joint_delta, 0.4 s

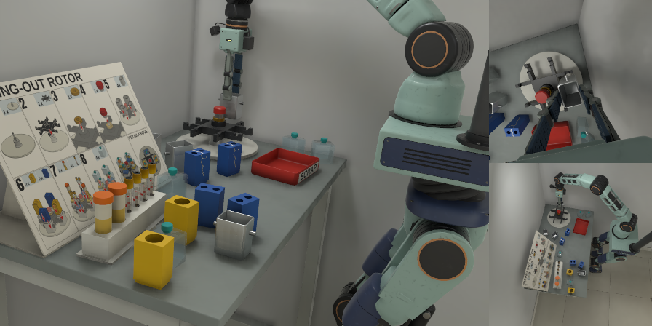R joints 18 49 -12 71 11 60 -30, 586 -259 156, 0 0 -100, -2 -100 0, 43. Torso joints 398. Base. Camera -4 1139 468, 33 -88 -33, -92 -38 9

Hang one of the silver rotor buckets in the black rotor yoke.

R501513503505502481499490
